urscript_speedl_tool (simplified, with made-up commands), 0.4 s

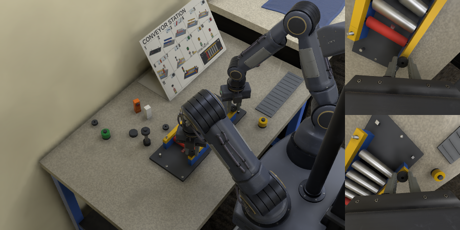R 201 1360 1149, 0 100 0, 99 0 14, 26. L 29 1361 941, 0 100 0, 97 0 -24, 24. Base. Camera 1447, -3 77 64, 100 3 0

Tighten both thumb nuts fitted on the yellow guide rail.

right: speedl(in_tool([0.000, 0.000, 0.001, 0.00, 0.00, 2.08]), a=5)
right: rq_move(218)
left: speedl(in_tool([0.001, 0.000, 0.001, 0.00, 0.00, 2.08]), a=5)
left: rq_move(218)
set_base([0.000, 0.000, 0.000])
